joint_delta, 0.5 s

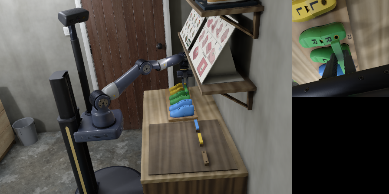R joints -30 73 14 -11 98 -61, 648 294 133, 0 -21 -98, 100 -1 1, 17. Torso joints 498. Base. Camera 438 -1531 1005, -5 89 -45, 99 0 -10

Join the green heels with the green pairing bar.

R500502547501451509484 B500500500
